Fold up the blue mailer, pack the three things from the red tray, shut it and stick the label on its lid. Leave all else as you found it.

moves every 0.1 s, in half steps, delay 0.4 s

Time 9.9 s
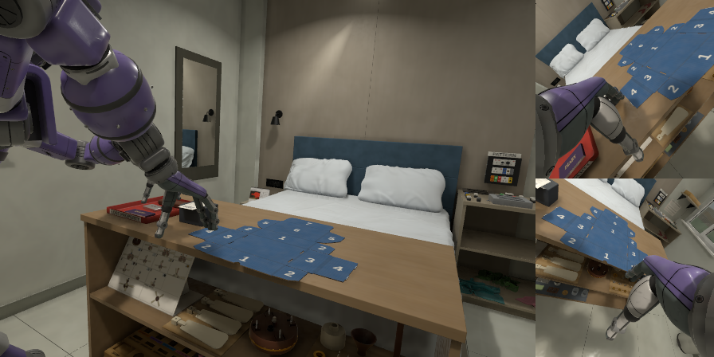C508 R458553413500600500573500568096t515488623i521606624m504606625r487607622e432461335 L414558501500600500427500432096t515512623i521394624m504394625r488393622e333528523

hold
B500499500
B501497501
B501494503
B502490504
B503487505
B504484507
B504481508
B505479509
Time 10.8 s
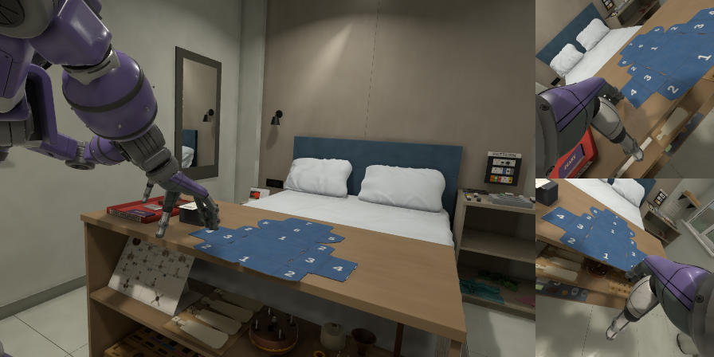C508 R459553413500600500573500569096t515488623i521606624m504606625r487607622e433461335 L414558500500600500427500431096t515512623i521394624m504394625r488393622e334528522

B505476510
B506473511
B506471512
B507470513
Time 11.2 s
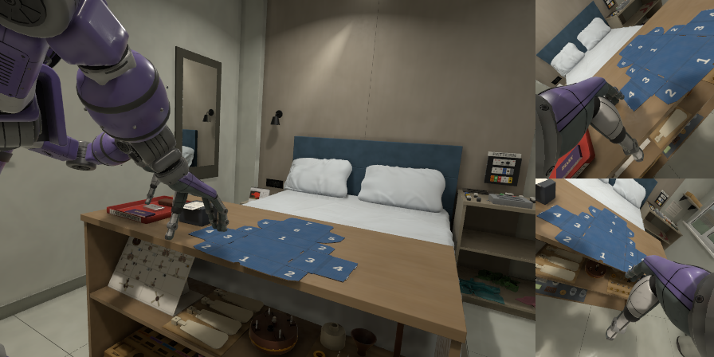C508 R466553411500600500571500570096t515488623i521606624m504606625r487607622e443461332 L419558497500600500429500430096t515512623i521394624m504394625r488393622e339528517

B507468514
B508466514
B508465515
B508463515
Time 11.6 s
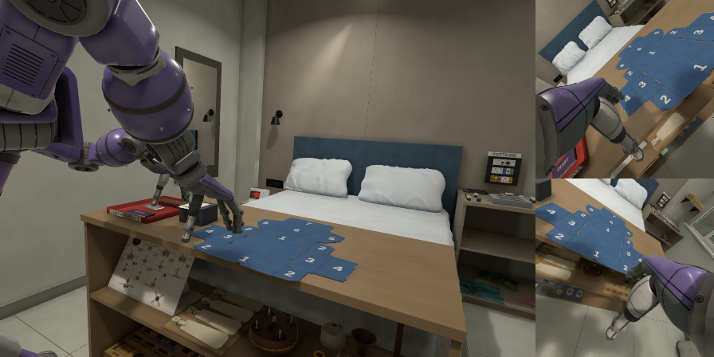C508 R476553408500600500569500573096t515488623i521606624m504606625r487607622e456461329 L426558493500600500431500427096t515512623i521394624m504394625r487393622e345528510

B509462516
B509462516
B509462516
B509462516
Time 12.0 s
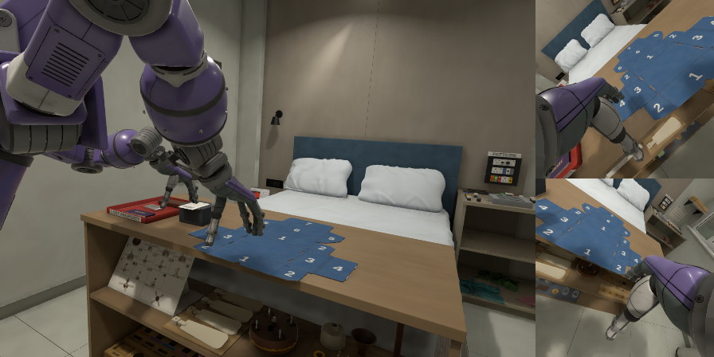C508 R487553406500600500566500575096t515488623i521606624m504606625r487607622e469461326 L434558489500600500434500425096t515512623i521394624m504394625r488393622e352528504

B509461516
B508461516
B508462516
B508464516
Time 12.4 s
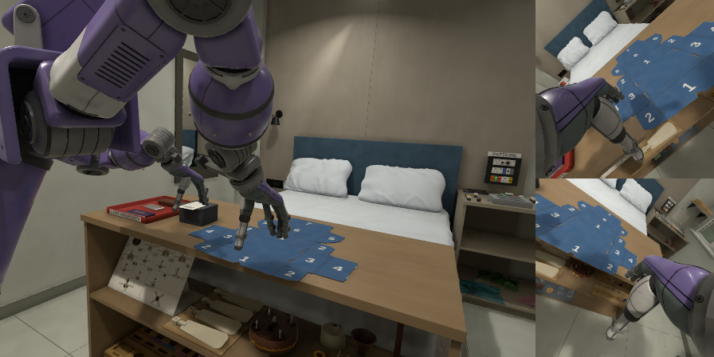C508 R503553404500600500562500579096t515488623i521606624m504606625r487607622e492461323 L446558484500600500439500421096t515512623i521394624m504394625r488393622e364528493

B508465515
B508467514
B508468513
B507469513
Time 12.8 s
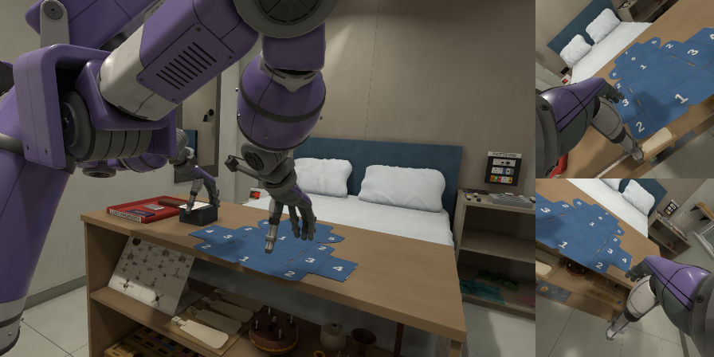C508 R517553402500600500558500582096t515488623i521606624m504606625r487607622e510461321 L456558479500600500443500418096t515512623i521394624m504394625r488393622e374528484

B506471512
B506475511
B505477510
B504479509
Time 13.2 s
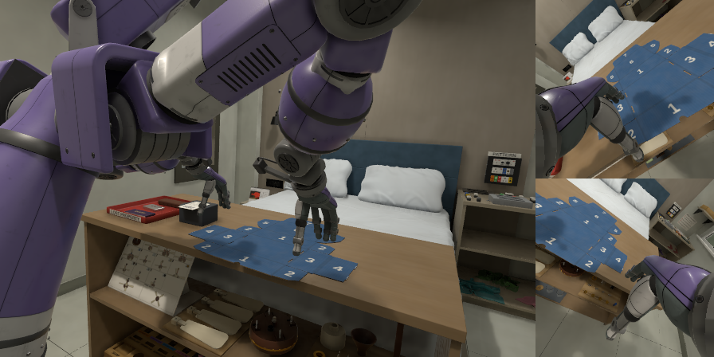C508 R528553402500600500554500584096t515488623i521606624m504606625r487607622e522461320 L464558476500600500446500416096t515512623i521394624m504394625r487393622e381528479

B504482507
B504485506
B503488505
B502491504
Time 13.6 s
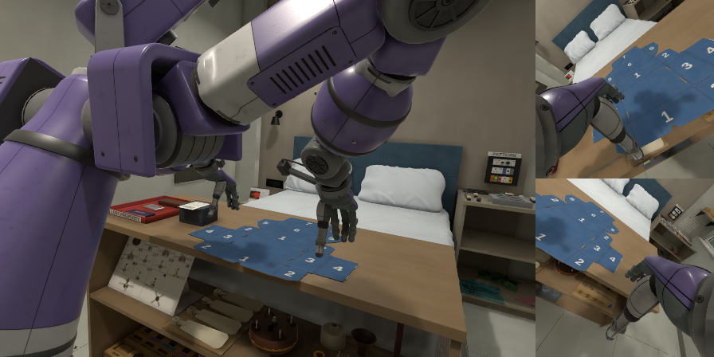C508 R538553402500600500551500586096t515488623i521606624m504606625r487607622e535461320 L471558474500600500449500414096t515512623i521394624m504394625r487393622e388528474

B501495502
B500498501
hold
hold
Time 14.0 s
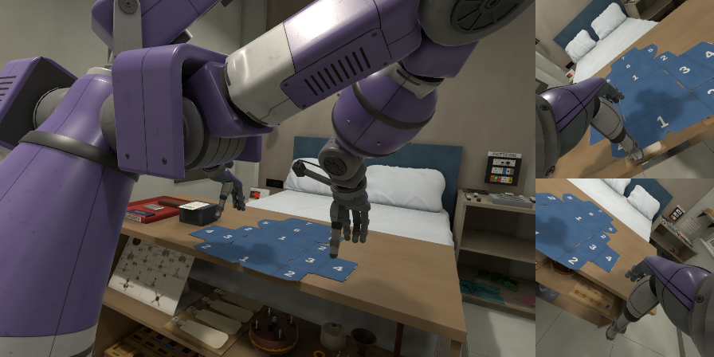C508 R544553402500600500550500587096t515488623i521606624m504606625r487607622e542461320 L476558473500600500450500413096t515512623i521394624m504394625r488393622e393528471

hold
hold
R503500501
R514498504502502499500
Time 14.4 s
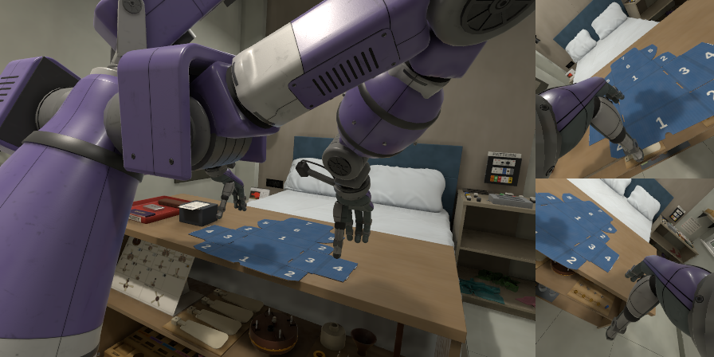C508 R545553402500600500549500587096t515488623i521606624m504606625r487607622e544461320 L477558473500600500451500413096t515512623i521394624m504394625r488393622e393528470

R527498508505506497500e506524485
R541498511507510496500e512542477
R555498513507514496500e514552476
R563500515510516497500e515562478
R567506517510518497500e518574479
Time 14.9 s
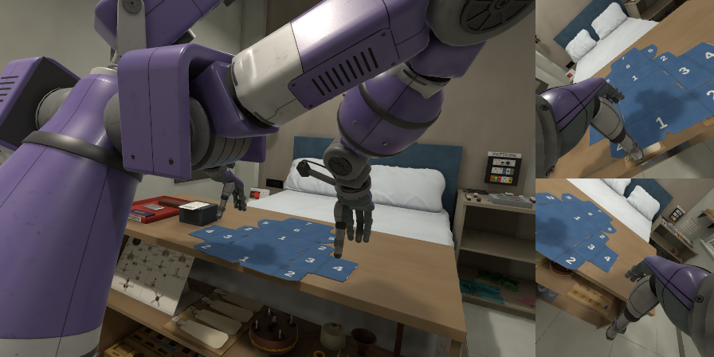C508 R547553403501600501550499586096t515488623i521606624m504606625r487607622e544463319 L477558473500600500451500413096t515512623i521394624m504394625r488393622e393528470

R572510522508518498500e521588488
R570520527505516502500e522596499
R564526537503514505500e525604516
R550532548501510506500
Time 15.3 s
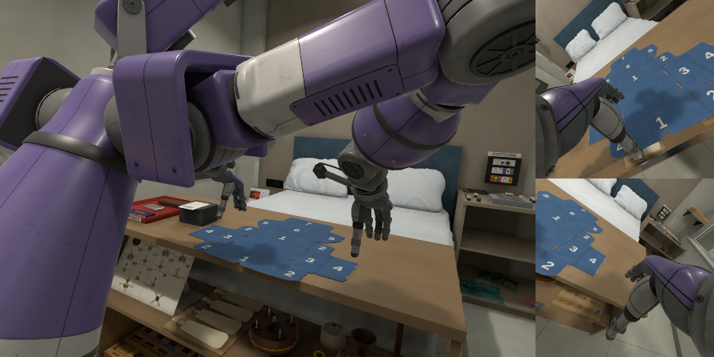C508 R560553406503600507559492580096t515488623i521606624m504606625r487607622e547477314 L477558473500600500451500413096t515512623i521394624m504394625r488393622e393528470

R534536561499506510500e523598554
R518538573495500512500e520592569
R502530586494494510500e518578589
R488526596491488509500e513566601
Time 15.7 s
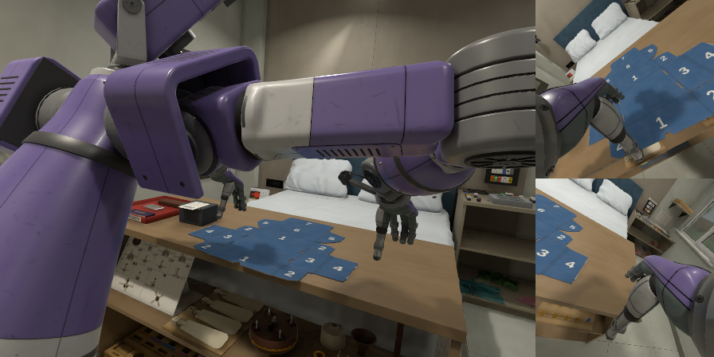C508 R574557413502599510568491573096t515488623i521606624m504606625r487607622e553498317 L477558472500600500451500413096t515512623i521394624m504394625r488393622e393528470

R474514602491482508500e509548610
R463504601489478504500e503530611
R455492599488478502500e496516612
R450482595489476501500e492502608
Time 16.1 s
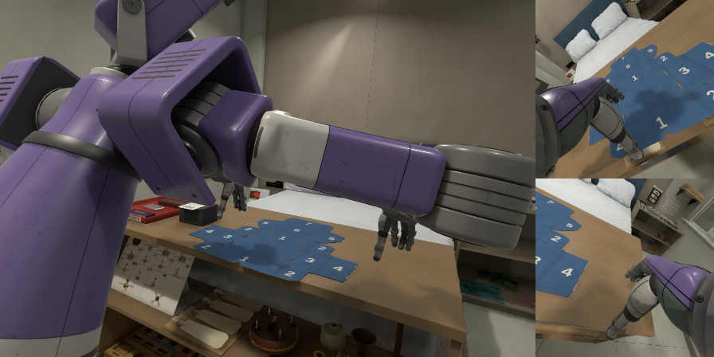C508 R577564427494600507568499573096t515488623i521606624m504606625r487607622e556513330 L477558472500600500451500413096t515512623i521394624m504394625r488393622e393528470

R453478579490476499500e488492594
R454474569489478497500e486488586
R461474557491482496500e486484572
R467476544494486497500e486484553
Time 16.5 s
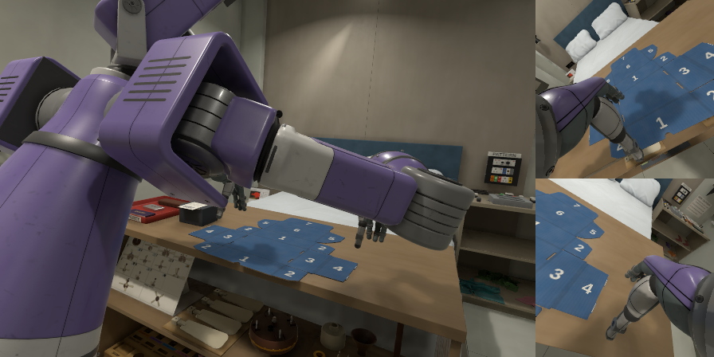C508 R569565449488599497556509582096t515488623i521606624m504606625r487607622e557520355 L477558473500600500451500413096t515512623i521394624m504394625r488393622e393528470

R475478533496488497500e489486538
R485488518
R495494507499498498500
hold
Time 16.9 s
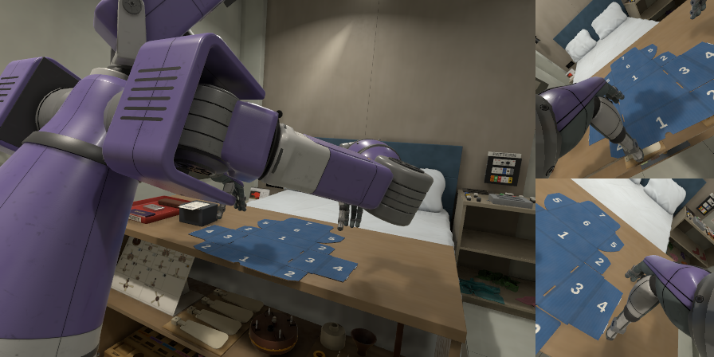C508 R559560465492599486541516590096t515488623i521606624m504606625r487607622e553517377 L477558473500600500451500413096t515512623i521394624m504394625r488393622e393528470

R500502500
hold
Rt500501500i500499500m500499500r500499500 Lt500499500i500501500m500501500r500501500
R504520507t500506501i500494501m500493500r500493500 L494504522498502501500t500494501i500506501m500507500r500507500
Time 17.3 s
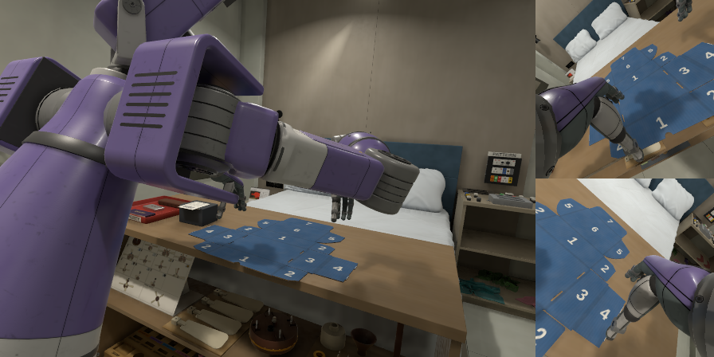C508 R556557469494598484537517591096t515488623i521606624m504606625r487607622e552516380 L477558473500600500451500413096t515512623i521394624m504394625r488393622e393528470

R510546517t500509501i500492501m500488500r500488500 L486512553497506502500t500491501i500508501m500512500r500512500
R516574528500498500500t500508501i500493501m500489500r500490500 L479520590495508503500t500492501i500507501m500511500r500510500
R520594535t500506500i500495500m500495500r500495500 L472526617494510506500t500494500i500505500m500505500r500505500
R517596530500500500500t500503500i500499500m500501500r500498500 L469528628492512507500t500497500i500501500m499500500r500502500
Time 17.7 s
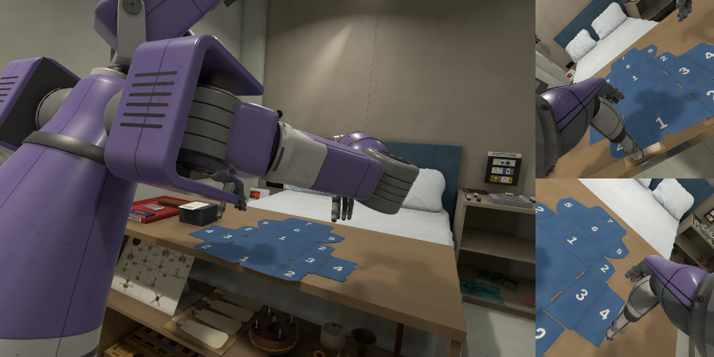C508 R556557469494598484537517591096t515488623i521605624m504606625r487606622e552516380 L477558473500600500451500413096t515512623i521395624m504394625r488393622e393528470

R512586521t500510501i500495501m500498500 L468528635491514505500t500490501i500505501m500502500
R509554511t500501500i500498500m500499500 L468528631493512504500t500499500i500502500m500501500e504482507
R505526504t500506500i500497500m500498500 L469532632493512504500
R501506502t500496499i500501499 L474538618493510504500
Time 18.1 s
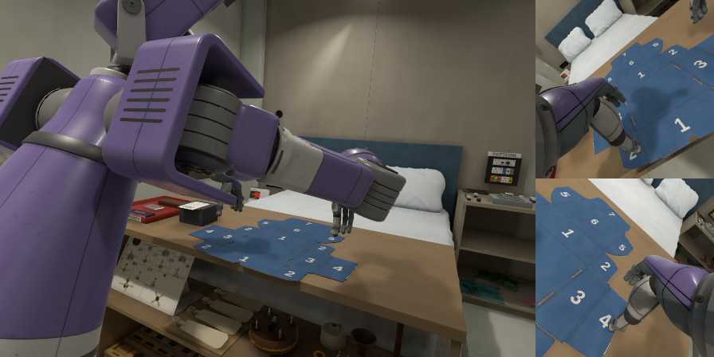C508 R560575475493598483536518592081t515499624i521595626m504594625r488595622e546524387 L471563494496600495445494417081t515501624i521405626m504406625r488405622e385525470

R500502500t500497500 L479546601496510505500
Ri500501500 L489554578499508503500
L496564558499504503500
L502554531
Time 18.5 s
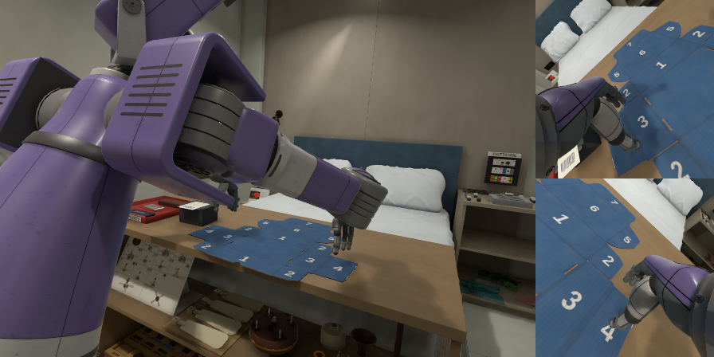C508 R561585477493598484536518592073t515504625i521592626m504593625r488594622e543526389 L465570522491599489438486423077t515499624i521407626m504407625r488406622e390522472

L504530511
L502514503
hold
hold
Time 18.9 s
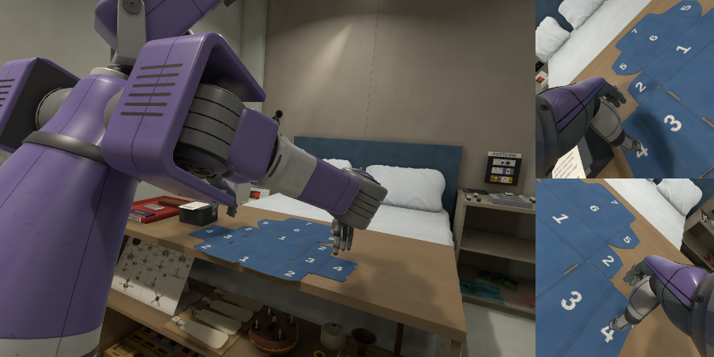C508 R561585477494598484536518592078t515500625i521594626m504593625r488594622e544526389 L462582538488598486435482426078t515499624i521407625m504407625r488406622e402524472

hold
R498514497 L498514497
R495526491 L495526491
R490530483 L489530481
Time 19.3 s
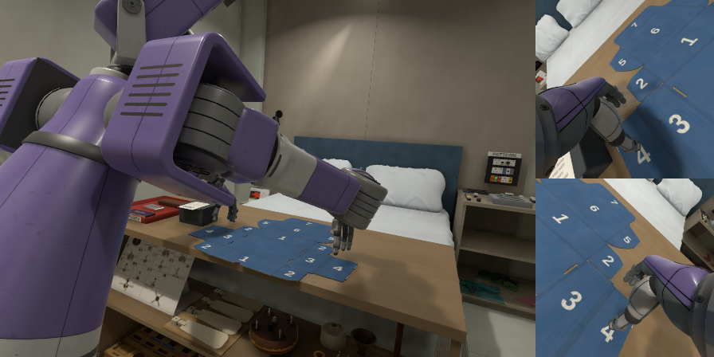C508 R561585477494598484536518592078t515500625i521593626m504593625r488594622e544526389 L462585539488598487435482426078t515499624i521407625m504407625r488406622e404524472

R485524474500498500500e513508470 L482524469
R479514463 L475514455500498500500
R475508455500498500500 L471506448
R473506451498496501500 L467506445498498501500e431502491
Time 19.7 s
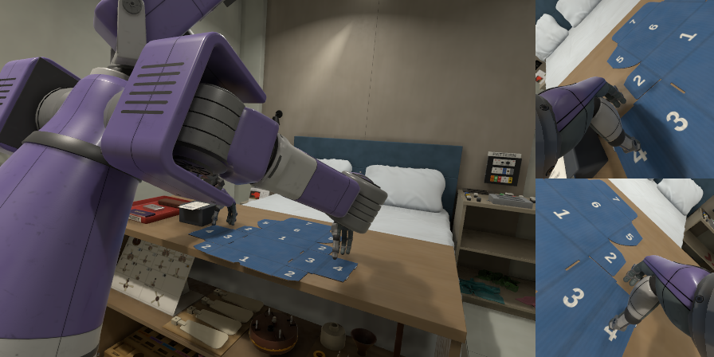C508 R560589475493598484536518591078t515500625i521593626m504593625r488594622e544529387 L461589536488598487435482426078t515499624i521407625m504407625r488406622e401527471

R473506451 L467506445
R474506453i500498500 L468506447498498501500
R475506455497498502500 L470506446497496502500i500501500
R475506455497496502500 L470504446m500502501
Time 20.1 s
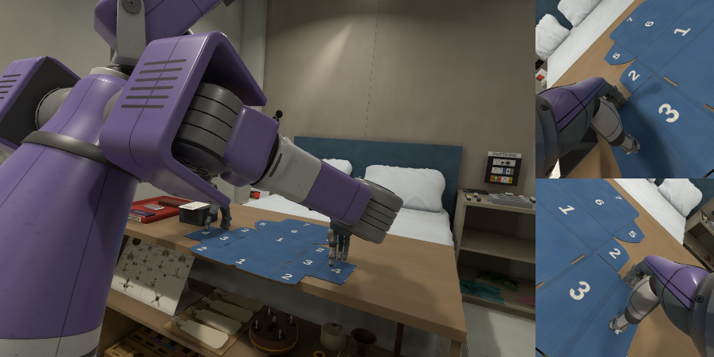C508 R555590467495599485535516592079t515500625i521594625m504594625r488594622e548529377 L455590526489599488436484425079t515499624i521406625m504406625r488406622e386530469

R476504456 L472502449497498502500
R483494466497498502500 L479494459i500501500
R493482479498494501500m500498501 L492482470497500499500m501502500
R509472491503484496500 L520470475499504498500
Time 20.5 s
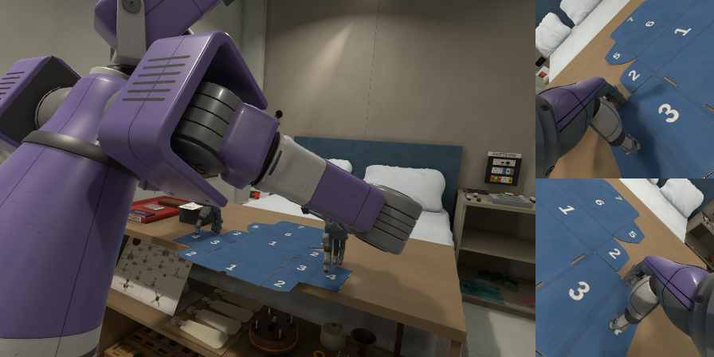C508 R550590458495599485533516593078t515500625i521593625m504594625r488594622e551530368 L449590515489599488437484424079t515499624i521406625m504405625r488406622e374530466

R525474495506474490500m500501500 L545468470500510500500m500499500
R538488495509462483500i500501500m500501500 L568476457503514498500
R546498492513452481500 L582486445504518495500e544510512
R549504493512448480500 L588492439503518496500e550512511
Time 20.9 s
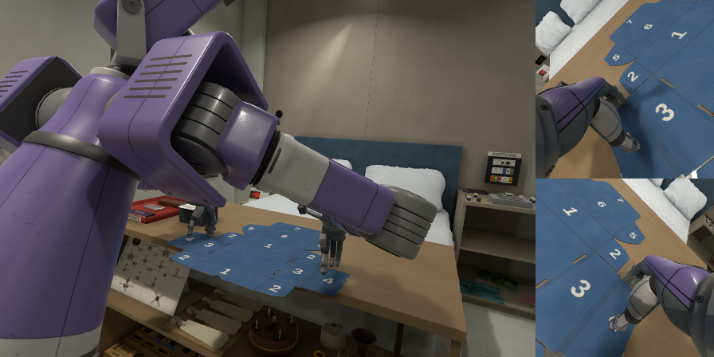C508 R548587452497599485527515595077t515500625i521593625m504593626r488594622e553528362 L448587508490599488437484424077t515499624i521407625m504408626r488406622e369529464

R549502498513446479500 L589492438504518495500e556516510
R548500503513446479500 L585492443504518495500e556516505
R545498507513448479500 L573494450503516496500e552514503
R537496509513456481500 L546496467501510497500
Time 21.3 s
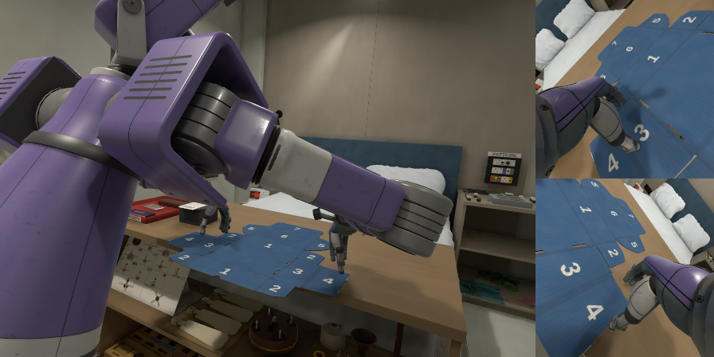C508 R558586451514599495495506600078t515500625i521593625m504594626r488594622e555525357 L464583497490599491427487432078t515499624i521407625m504407626r488406622e378531466

R527498508508466486500 L521500484501506497500
R515498506504482491500
hold
R500500500500498500500
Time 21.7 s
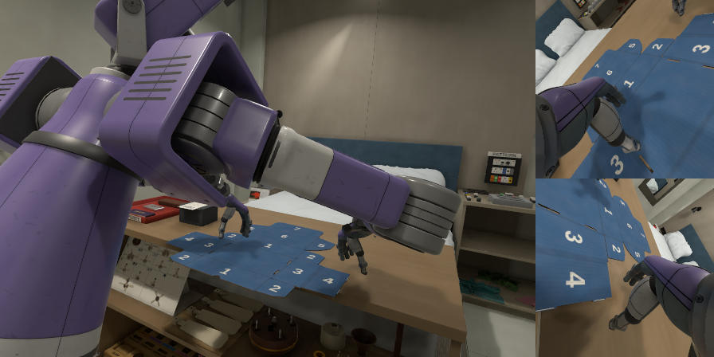C508 R568585453527595513459500591078t515500625i521593625m504594626r488594622e556524355 L480582486492600495420491441078t515499624i521407625m504407626r488406622e389534467

hold
hold
Rt511505500i500499501m500493500r500494500
Rt517520500i501515497m500487500r499485500
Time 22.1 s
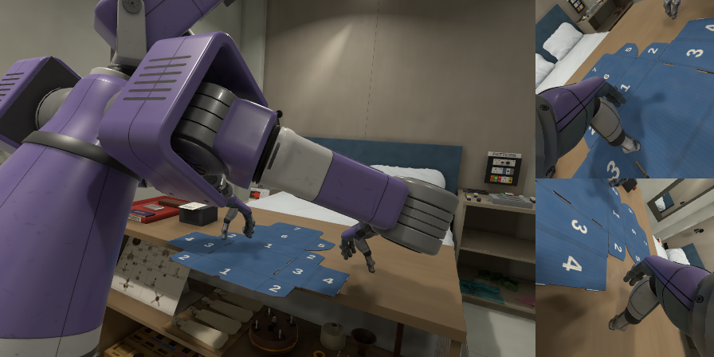C508 R570585454530594517452500587078t515500625i521593625m504594626r488594622e555524356 L481582486493600495419492442078t515499624i521407625m504407626r488406622e389534467

Rt513525501i502515497m499493503r497490502
Rt506531497i503514496m500486498r498486499
Rt502534491i502513495m500486497r499486498
Rt501534487i502511495m501486497r501486497
Rt501531482i501509495m501487495r502487496
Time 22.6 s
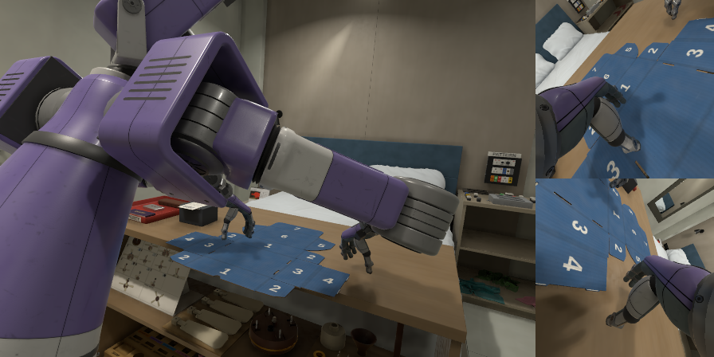C508 R570585454529594517451500587066t528512625i521602625m504584626r487584622e555524356 L480582486493600495419492442078t515499624i521407625m504407626r488406622e389534467

Rt500527479i501506496m501487495r502487495
Rt500524476i501508494m500487494r502487495
Rt499516482i501509494m500488493r501488494
Ri501510492m500488492r501489493
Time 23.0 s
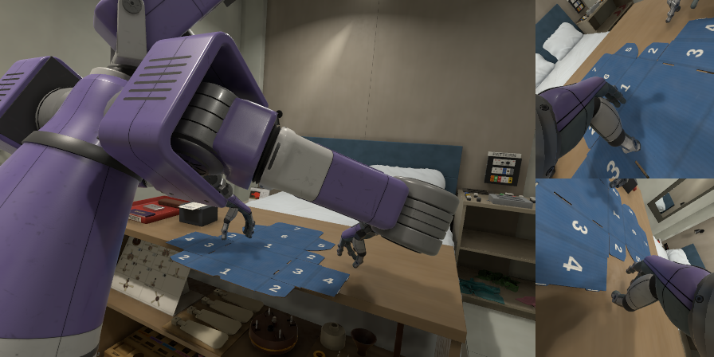C508 R570585454529594517451500587025t532553615i524618619m504569624r486567620e555524356 L480582486493600495419492442078t515499624i521407625m504407626r488406622e389534467

Rt499503496i501510492m500489492r501489493
Rt503501498i501509492m501490491r502490492 L503500501
R504500503t504500499i501509491m500491491r502491492 L506500503 B498501500
R510500506t504500498i501507492m500491490r502491491 L510500506 B495502501
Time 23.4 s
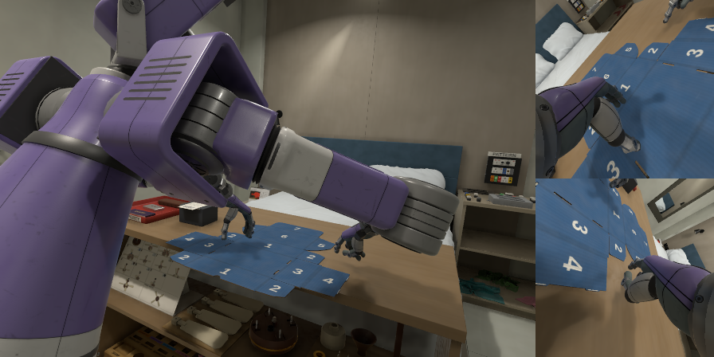C508 R570585454529594517451500587000t532580591i525627613m505554617r488553614e555524356 L480582486493600495419492442078t515499624i521407625m504407626r488406622e389534467

R514500508t504499499m500492490r501492491 L513500511 B492503501
R518498511t497499501m500493490r501492490 L517498514 B490503502
R520500512t495500502i500501499m500494490r501493490 L521498513 B488504502
R521500513500502500500m500495489r501494490 L522500515 B488504502
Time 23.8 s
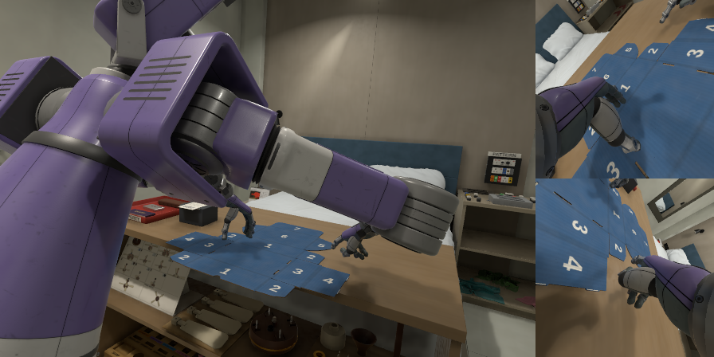C508 R571585454529594517451500587000t535584586i527640601m505539604r490538602e554524356 L481582486493600495419491442078t515499624i521407625m504407626r488406622e389534467

R517500514m500497491r501495489 L519500513500502500500 B489504501
R516500512t499500500m500499493r500497491 L516500512 B491503501
R511500508m500501495r500499493 L512500509 B493502501
R506500503m500501496r500500495 L507500505
